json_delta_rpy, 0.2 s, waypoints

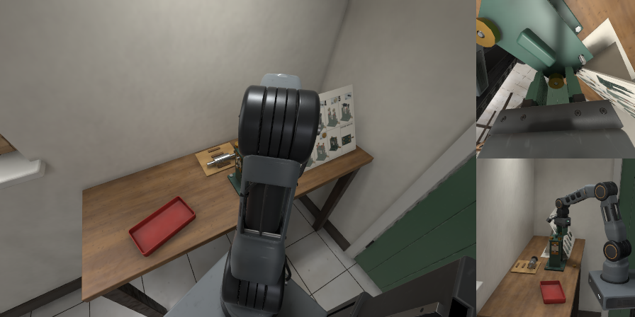R 296 -351 965, 0 0 -100, 58 -81 0, 33. Base. Head -45 46. Camera -3 109 1443, 49 -49 -72, -71 -70 0

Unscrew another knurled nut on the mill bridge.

{"arm": {"position": {"x": 0.1, "y": 0.0, "z": 0.2}, "rotation": {"roll": 0.0, "pitch": 0.0, "yaw": -28.5}}, "base": {"forward": 0.1, "left": 0.0, "turn_left": 0.0}}
